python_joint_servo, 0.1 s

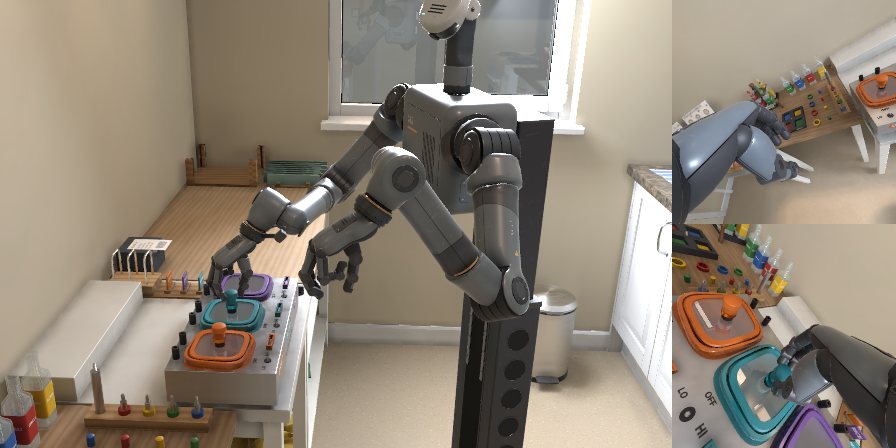R joints 29 27 -51 101 11 -74 55, 570 -32 1014, -1 0 -100, 99 13 -1, 25, tips 17 28 123, 26 69 124, 6 69 125, -13 41 60. L joints 6 37 29 130 46 -107 7, 455 436 1240, 0 -1 -100, -100 -1 0, 36, tips 17 -20 124, 26 -73 124, 6 -73 124, -13 -40 67. Torso joints 843. Base. Camera 734 1464 1767, -25 -90 -36, -96 26 1
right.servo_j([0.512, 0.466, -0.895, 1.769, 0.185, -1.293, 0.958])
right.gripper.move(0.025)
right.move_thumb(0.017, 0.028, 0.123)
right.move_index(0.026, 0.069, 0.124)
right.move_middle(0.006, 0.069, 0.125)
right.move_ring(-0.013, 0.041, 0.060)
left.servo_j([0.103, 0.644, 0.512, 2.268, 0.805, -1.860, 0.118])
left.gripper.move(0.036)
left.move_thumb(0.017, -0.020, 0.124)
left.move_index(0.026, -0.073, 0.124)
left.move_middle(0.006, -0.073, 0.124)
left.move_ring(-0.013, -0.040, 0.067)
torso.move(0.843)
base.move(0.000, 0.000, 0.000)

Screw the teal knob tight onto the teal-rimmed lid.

right.servo_j([0.511, 0.276, -0.881, 1.639, -0.057, -1.567, 1.335])
right.gripper.move(0.010)
right.move_thumb(0.017, 0.031, 0.123)
right.move_middle(0.006, 0.066, 0.124)
left.servo_j([0.104, 0.643, 0.512, 2.268, 0.805, -1.860, 0.118])
left.gripper.move(0.037)
left.move_thumb(0.016, -0.021, 0.124)
left.move_middle(0.006, -0.074, 0.124)
